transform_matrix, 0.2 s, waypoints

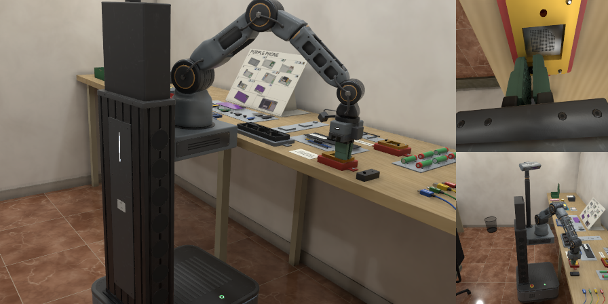R 241 -485 42, 0 0 -100, 100 -4 0, 7. Base. Camera -894 -1142 422, 67 68 -29, 72 -69 4
matrix: 0.039 0.999 -0.003 0.241 0.999 -0.039 -0.001 -0.485 -0.002 -0.003 -1.000 0.042; gripper: 0.007
base: 0.000 0.000 0.000

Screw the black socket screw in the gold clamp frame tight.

matrix: 0.519 0.855 -0.003 0.241 0.855 -0.519 0.000 -0.484 -0.001 -0.003 -1.000 0.043; gripper: 0.000
